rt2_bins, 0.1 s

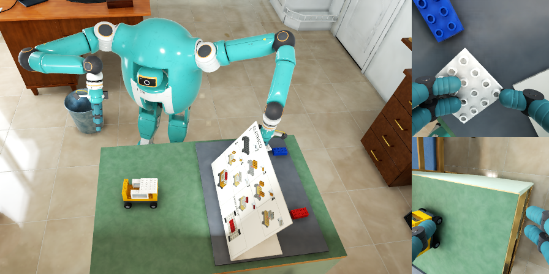R 417 -125 1020, 45 13 -88, -75 -48 -45, 99, tips 0 -59 146, 12 58 147, -12 58 147. L 261 555 913, -1 1 -100, 99 -17 -1, 37, tips 0 27 130, 12 -27 130, -12 -27 131. Base. Camera 1182 430 1964, -65 -9 -75, -22 97 8

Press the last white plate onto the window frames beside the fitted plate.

0 128 128 128 128 128 128 53 128 128 128 128 128 128 128 128 128 128 128 133 128 128 128 211 128 126 128 128 129 128 128 129 128 128 128 128
